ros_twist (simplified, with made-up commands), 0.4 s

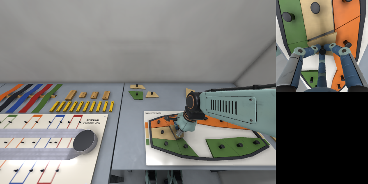R 270 -18 49, 0 -1 -100, 81 -59 1, 8, tips 0 -11 146, 12 7 146, -10 6 147. Base. Head 0 46. Camera 68 210 562, 69 0 -72, 0 -100 0

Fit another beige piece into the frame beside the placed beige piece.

twist: {linear: {x: -0.005, y: 0.000, z: -0.017}, angular: {x: 0.00, y: -0.06, z: 0.06}}
gripper: {position: 0.000}
thumb: {thumb_x: 0.000, thumb_y: 0.000, thumb_z: 0.000}
index: {index_x: 0.000, index_y: 0.000, index_z: 0.000}
middle: {middle_x: 0.000, middle_y: 0.000, middle_z: 0.000}
cmd_vel: {linear: {x: 0.000, y: 0.000}, angular: {z: 0.000}}
head: {pan: 0.00, tilt: 0.00}
